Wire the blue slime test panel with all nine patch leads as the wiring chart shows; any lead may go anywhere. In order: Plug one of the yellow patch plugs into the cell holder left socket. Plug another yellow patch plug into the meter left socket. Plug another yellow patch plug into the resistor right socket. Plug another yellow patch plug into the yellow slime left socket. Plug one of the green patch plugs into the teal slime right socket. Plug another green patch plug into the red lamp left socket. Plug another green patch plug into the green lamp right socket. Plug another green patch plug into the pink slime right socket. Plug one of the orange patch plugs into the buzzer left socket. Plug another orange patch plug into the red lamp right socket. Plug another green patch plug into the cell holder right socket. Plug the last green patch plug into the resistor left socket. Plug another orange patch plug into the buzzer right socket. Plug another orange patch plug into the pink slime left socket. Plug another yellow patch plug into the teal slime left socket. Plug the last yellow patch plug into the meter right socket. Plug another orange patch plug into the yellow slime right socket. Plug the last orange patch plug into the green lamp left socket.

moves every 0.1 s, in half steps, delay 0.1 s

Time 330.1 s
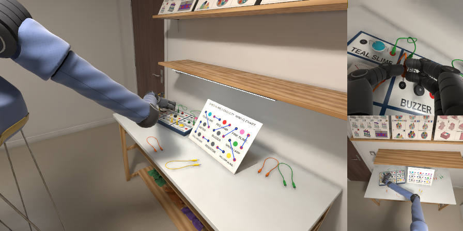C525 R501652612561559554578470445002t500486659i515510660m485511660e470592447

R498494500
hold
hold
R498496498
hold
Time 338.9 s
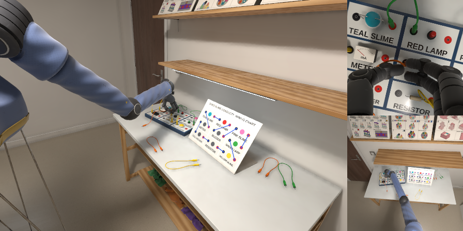C525 R499657604515597521582500443000t500487659i515510661m485508660e445594470

Rt500503497i500497497m500499499
Rt500504497i500496497m500498499
Ri500496498
Rt500504498m500498499
Ri500495498
hold
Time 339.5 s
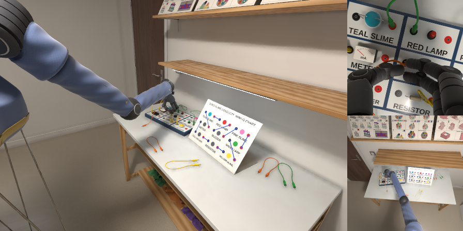C525 R499657604515597521582500443000t500488658i515510660m485506658e445594470

Rt500505498
hold
R498498496
R497500492e511490505
R497504492
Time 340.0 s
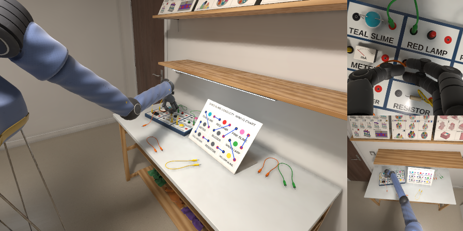C525 R499657603515597521582500443000t500488659i515511661m485506658e445594470

R497508494500502500500
R498510496
R498514496
R498516496
R497518494
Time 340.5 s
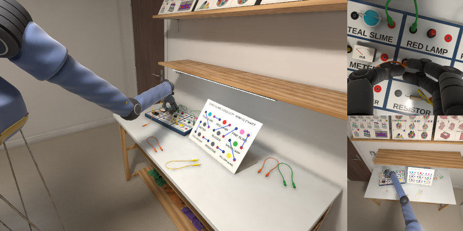C525 R499658603515596522581500442000t500489657i515512660m485506658e445594469

R497518494
R500518496
R500518498
R500518500
R498514498
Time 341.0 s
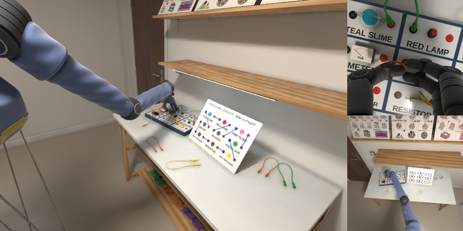C525 R499659604515596522582500442000t500489657i515512660m485506658e446594470

R494514497
R493514495
R495516495
R497516494
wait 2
R497510494t500503499i500494499m500501500
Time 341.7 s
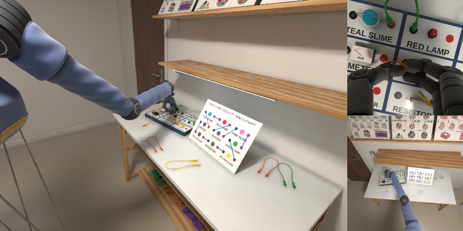C525 R499659604515596522581500442000t500489657i515512659m485506658e446594470

R497506494t500497501i500501500m500506501
R497504494t500491502i500507501m500513502
R495500495t500489503i500509501m500514502
R495496495t500488503i500511502
R495492495t500495500i500510502
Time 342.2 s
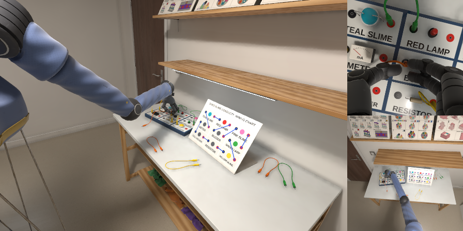C525 R499660603515597521582500442018t500479659i515519660m485519660e445594469

R495484495i500503500
R491482489
R486470482t500501500
R479456474i500499500
R466440468502504498500
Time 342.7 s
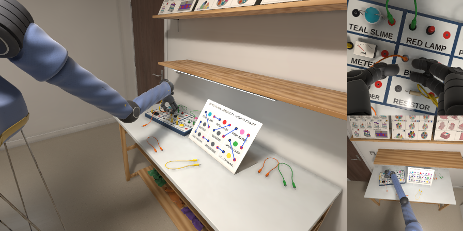C525 R496654600515596522582500442021t500477658i515522660m485521660e441599467

R453432459503510496500
R432438452503518494500
R413454448505524493500
R398478442505526491500
R390500437505526491500
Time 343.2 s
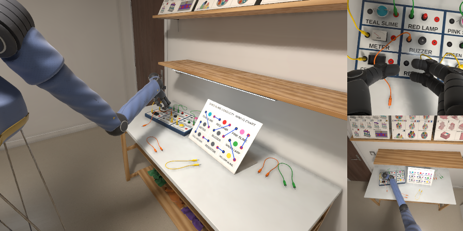C525 R478641587524594524571499429021t500478659i515521660m485521660e426614455

R394516436502522498500
R404526439497518506500e459540444
R421538445488514516500
R438548451481510524500
R459548463476508531500
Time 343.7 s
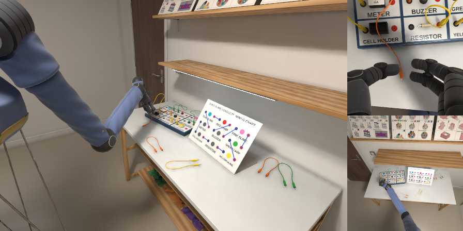C525 R456648573522596516559500420021t500478659i515521660m485521660e416624442

R474546471474504531500
R483534480479502525500
R488522485486500516500
hold
R497498494498500502500
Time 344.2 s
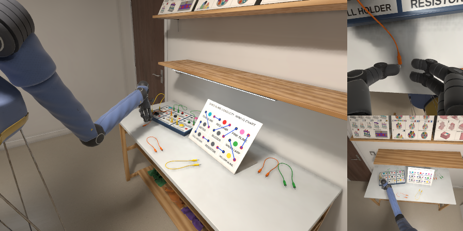C525 R450658567500600499558500418021t500478659i515521660m485521660e399623452

hold
hold
R495514509500492498500
R492532515500482498500
R490548519500476498500
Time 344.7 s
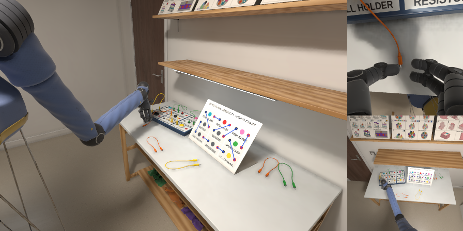C525 R450662568500600499562499422021t500478659i515521660m485521660e400622452

R490554519502476500500
R493546511502484500500
R496530502
R498516498
R498508496
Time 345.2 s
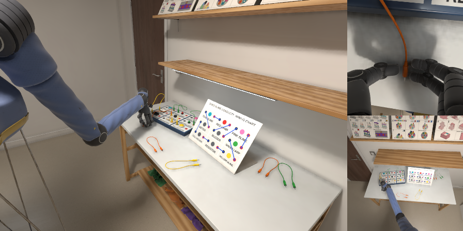C525 R449673571501600499571499430021t500478658i515521660m485521660e403622452

R500502498
hold
Rm500501500
Rt500499501
R498502496502500500500
R498498496507500495500m500501501
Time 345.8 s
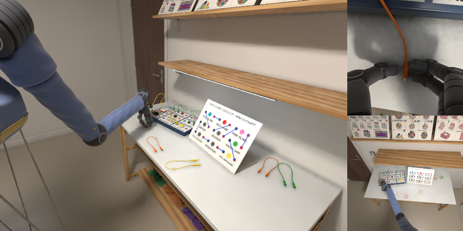C525 R449673572501600500571500430020t500478658i515521660m485521659e403622451

R497494494511500491500
R497496494509500491500t500499501
hold
R498500498m500501501
hold
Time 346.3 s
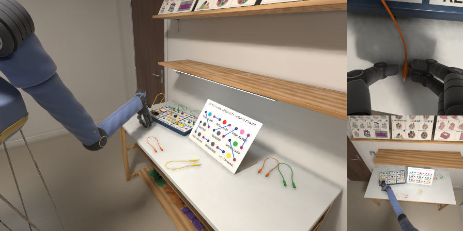C525 R449673571506600505571500430021t500477659i515521660m485521659e404625446

hold
Rt500505500i500495500m500496501
hold
R498498498t500505500m500496501
Rt500504500i500495500m500496501
Rt500503500i500495500m500496501
Rt500503499i500495500m500496500
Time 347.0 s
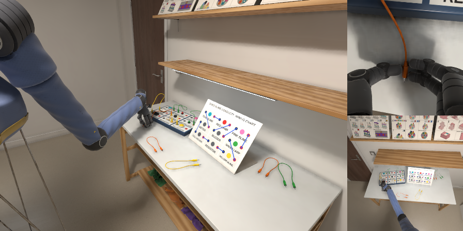C525 R449673571506600505571500430011t500483659i515516660m485516660e404625446

Rt500504499i500495500m500496500
Ri500495500m500496500
Rt500499500i500500499m500500501
Rt500501499i500499499m500499500
Rt500502498i500499498m500499499
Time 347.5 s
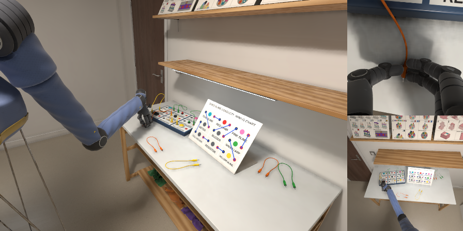C525 R449672571506600505571500430004t500485659i515511660m485512660e404625446

hold
Rt500503498i500498499m500498499
Rt500503499i500498500
hold
hold
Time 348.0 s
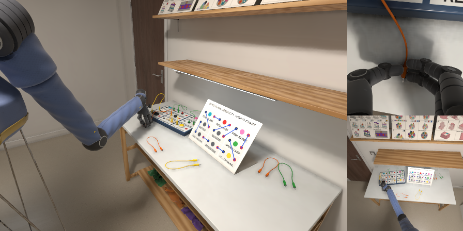C525 R449673571506600505571500430004t500486658i515511659m485512659e404625446

R498490498
R498484498
R504470502502500500500i500498499m500497499
R514454502504500498500t500503499i500497499
R531436508505500495500t500503498m500497499
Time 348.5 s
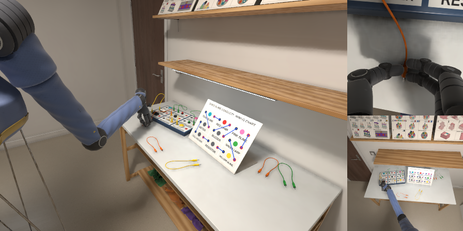C525 R449669572506600507571500430003t500486658i515511660m485512659e404625447

R550426514507502493500t500504498i500496498m500496499
R569418522511502493500
R582412526515502490500
R590414529517502488500t500505498m500496498
R592424529516502486500
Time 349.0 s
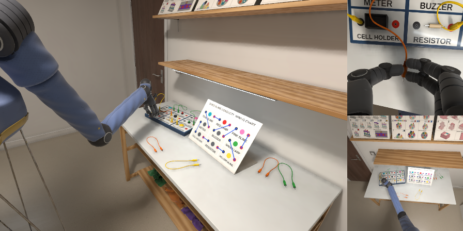C525 R464651577512598515570502429002t500486658i515510660m485511660e411621451

R597442535518504484500
R603460540520506483500
R610482543524506483500e599470486
R612494547526506481500
R614504547528508481500
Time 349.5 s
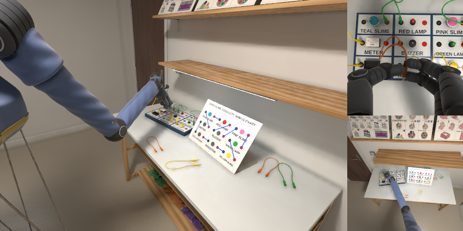C525 R495638589528591531567504426002t500487659i515510660m485511660e438612450

R613506549528508481500
R606514546526506481500
R598520543524506479500e575456491
R585532534519508478500e564458498
R570542526513510476500e546460511
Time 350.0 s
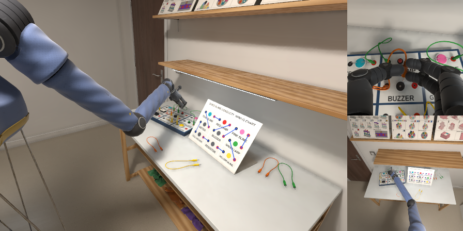C525 R522642601544578544563508423002t500487659i515510660m485511660e455603447

R549550518507510477500
R534546512506508479500
R521536506502506484500
R512520503501504488500
R504508500
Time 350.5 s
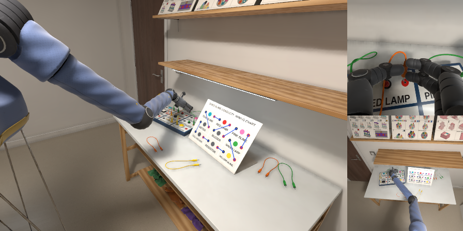C525 R537654607561566544558501418002t500487659i515510660m485511660e462595452

hold
hold
hold
R500506496
R502516496
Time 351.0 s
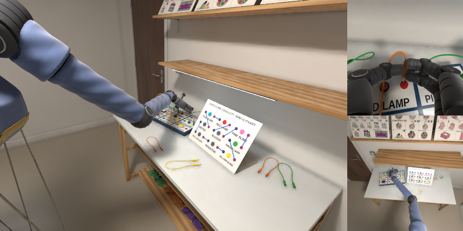C525 R538655607562565544558500418002t500487659i515510660m485511660e462595452

R502516496
R498510496
R493506495
R491506493
R489506491
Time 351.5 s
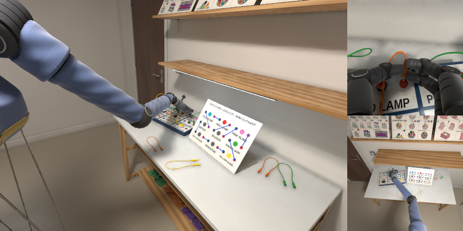C525 R537659606562565544558500418002t500487659i515510660m485511660e460596452

R487508491
R489506493
R491502495
R489500493e500496504
R485498492498500498500
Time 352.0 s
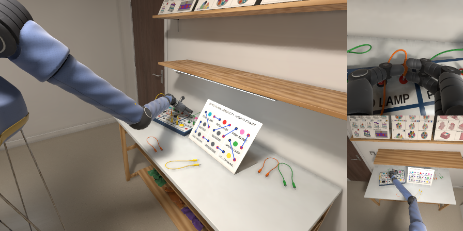C525 R536660605563564544557500418002t500487659i515511661m485512660e461597451

R483496490
R480496488496500498500
R478496486492500503500
R478498488487500508500
R480500488483500512500
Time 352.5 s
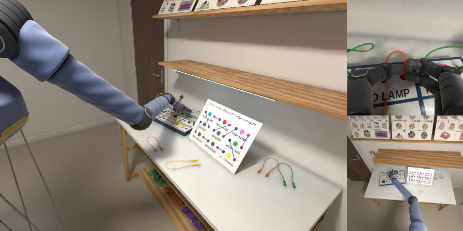C525 R533658604562566542557497418001t500486660i515510659m485509659e461597450

R484498488480502519500
R491498491479502527500
R500494496480502533500
R500494496480502537500i500496499
R500496496478502539500t500506496i500495499m500499500
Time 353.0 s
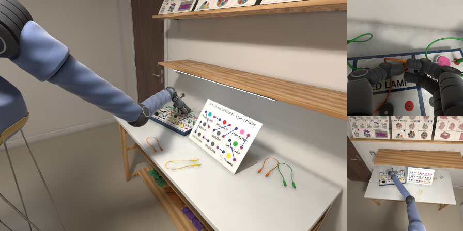C525 R531659602546584529557496418000t500486660i515510659m485508658e455594462

R500498498478500537500t500505497m500500501
R500500498482500534500
R498506496488500522500i500496500
R495512495m500499500
R495514491t500506496i500495500
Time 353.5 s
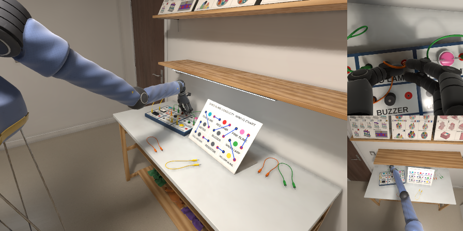C525 R530659602522596516558501418000t500486660i515510658m485508659e453580477

R497516490
R499518494
R501518494
R504518498
R504518500
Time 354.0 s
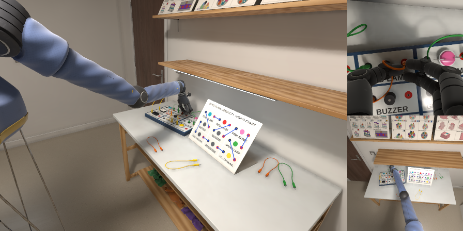C525 R530660601522596516558501418001t500485659i515510657m485507659e454579477

R498512498
hold
R496512497
R495514495
hold
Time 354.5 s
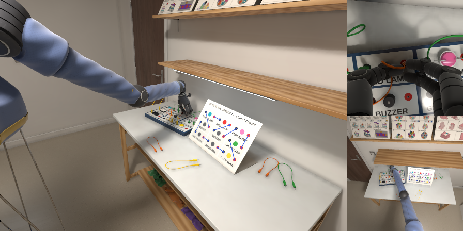C525 R531660602522596516558501418001t500485659i515510657m485507659e454579478

R495514495498500500500
hold
hold
R496510497t500505497i500497502m500501500
R496504497t500500498i500503502m500507500
R496502497t500494499i500509503m500512501
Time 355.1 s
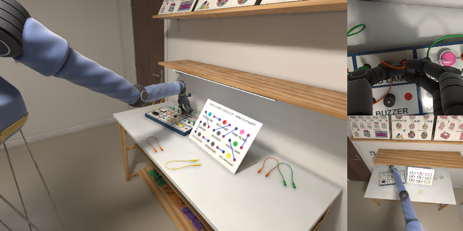C525 R531660602521596516557501418001t500485659i515510657m485507659e454579478

R496498497t500492500i500511503m500513502
R495496495i500513505
R497492492i500512505
R497486492t500499500i500505502m500502500
R491478491i500501500
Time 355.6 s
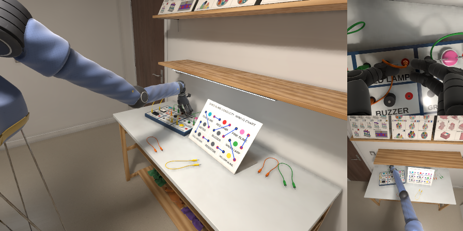C525 R530660602521597515558500418022t500478659i515523661m485520660e453581477

R480466484i500498500
R471452477i500498499
R460446467503500496500
R448452456507502493500
R441470443511502489500
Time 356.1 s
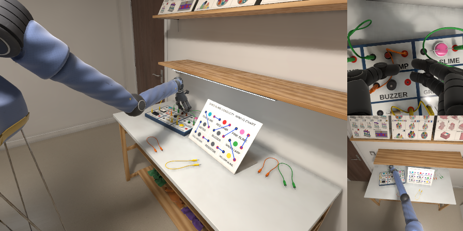C525 R524651597523596517558500418021t500477659i515521660m485521660e449591469

R438484437512500486500
R431490428512500486500
R422484421510502487500
R413478416511502489500
R409468414511500489500
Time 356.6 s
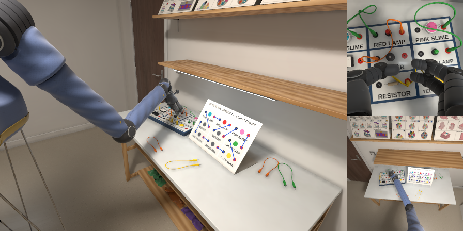C525 R505645577535590527557503418021t500477659i515521660m485521660e439618436

R409464414509500491500
R416464421507502493500
R430470436505500493500
R450478456503500496500
R471488473
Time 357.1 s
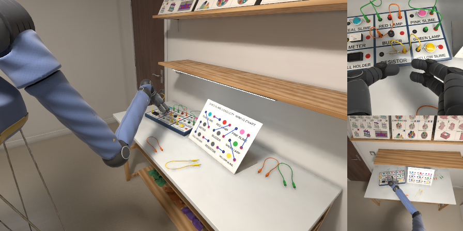C525 R484637558542584535557505418021t500477659i515521660m485521660e440625412

R486494488500500500500
hold
hold
hold
hold
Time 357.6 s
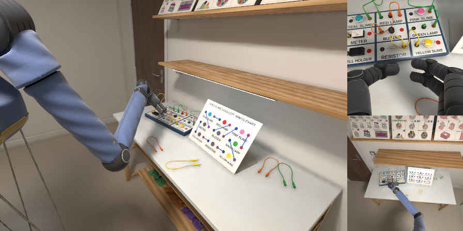C525 R482636556542584535557505418021t500477659i515521660m485521660e440626411

hold
R500496498
R500496496
hold
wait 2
B498499500
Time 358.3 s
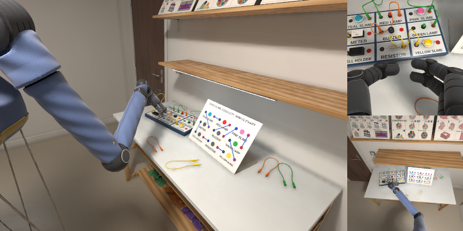C525 R482636555542584535557505418021t500477659i515521660m485521660e440626411

B493496500
B485491500
B476486500
B468481500
B461477500
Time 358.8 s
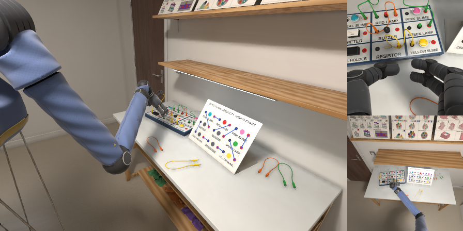C525 R486636550542584534557505418021t500477659i515521660m485521660e443626404

B455474500
B449470500
B444468500
B442466500
B440465500
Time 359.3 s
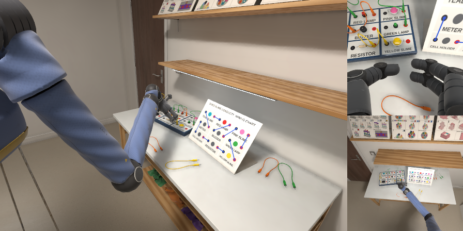C525 R504636522542584535557505418021t500477659i515521660m485521660e464626375

B440465500
B441466500
B443467499
B447469500
B453472500
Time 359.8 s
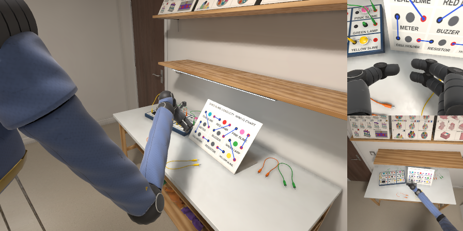C525 R525636492542584535557505418021t500477659i515521660m485521660e484626345

B459476500
B465480500
R496496500 B473485500
B482490500
B491494500
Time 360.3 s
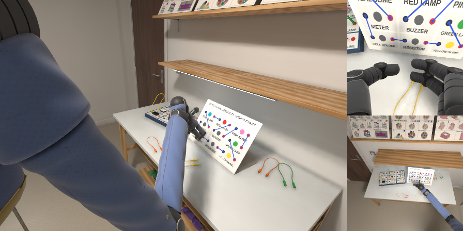C525 R536636475542584535557505418021t500477659i515521660m485521660e494625331

hold
hold
hold
hold
hold
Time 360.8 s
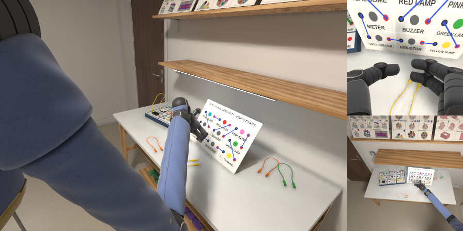C525 R538636474542584535557505418021t500477659i515521660m485521660e496626329

hold
hold
hold
R507496487498498500500
R521492469496498500500
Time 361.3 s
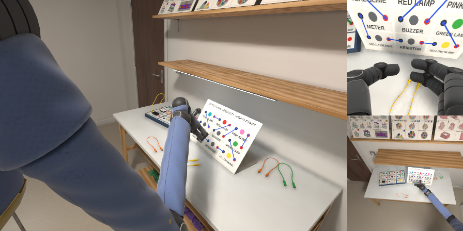C525 R538636474542584535557505418021t500477659i515521660m485521660e495626329

R536490449494496501500
R552488433492494501500
R571492419488492501500
R587496415484490500500
R597506420482488500500
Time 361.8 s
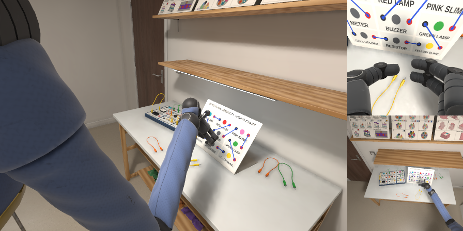C525 R552635457538587531562500422021t500477659i515521660m485521660e482631326

R606514429482488502500
R611520436480486504500
R614522442480484504500
R616524444480484504500
R618524442482484504500e553472540
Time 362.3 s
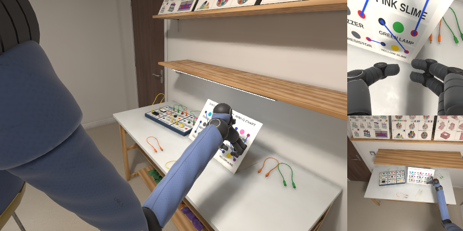C525 R581641439530593521573491432021t500477659i515521660m485521660e480629338

R618522442482482504500
R616524444483482506500
R616522444483482506500
R616522444485482506500
R616522444485482506500
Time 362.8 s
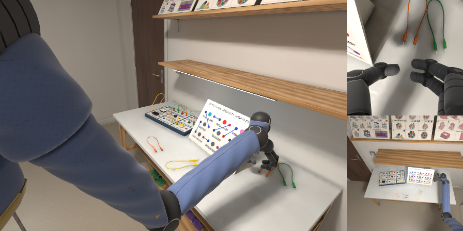C525 R612649424521597511584487448021t500477659i515521660m485521660e499620345

R614524446485482508500
R611520452487484510500
R606518463489484511500
R590512479491486513500
R570506492494490515500e607398519
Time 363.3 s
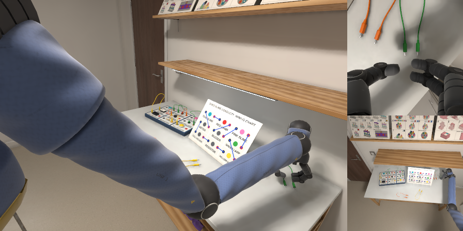C525 R641657412509600502593492463021t500477659i515521660m485521660e526601346

R545498503497494512500
R525492507499498510500
R507494507
R500492500502500500500
R496496498
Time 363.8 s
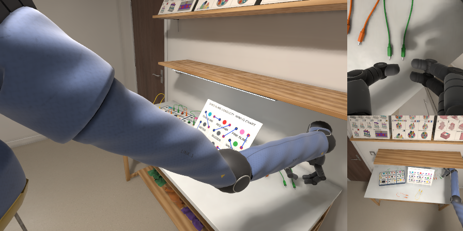C525 R650658413500600499594500467021t500477659i515521660m485521660e538588350

hold
hold
hold
R493510493
R486528486
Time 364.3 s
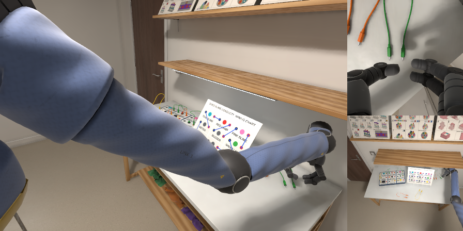C525 R650658413500600500594500467021t500477659i515521660m485521660e538588350

R482544482
R484550482
R488540487
R493524495
R498510498
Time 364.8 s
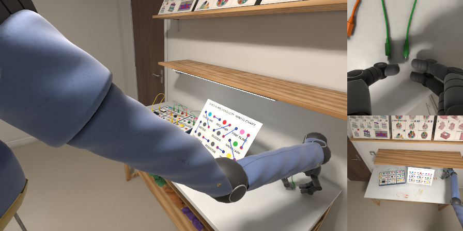C525 R647670409500600500594500467021t500477659i515521660m485521660e535593346

hold
hold
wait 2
R496498497
R496502497
R496506498
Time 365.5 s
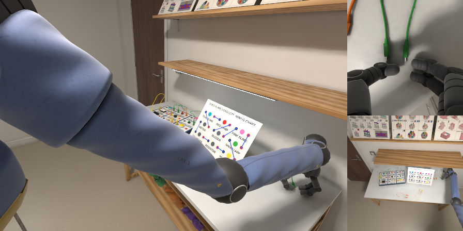C525 R647672409500600500594500467021t500477659i515521660m485521660e535593346

R496504498
R498504498
R498504498
R498496496
hold
